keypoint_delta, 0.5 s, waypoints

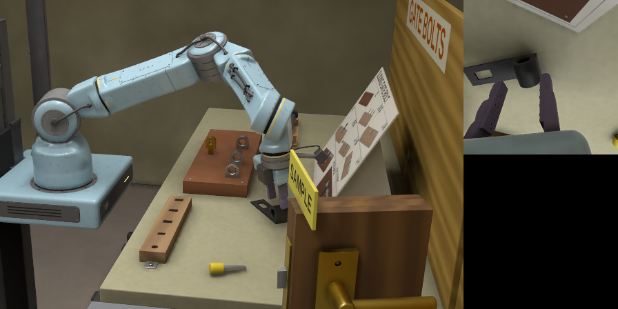R 119 558 1253, 16 98 8, 43 0 -90, 44. Camera 610, 1 34 94, 100 -2 0

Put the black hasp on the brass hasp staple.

R502533504
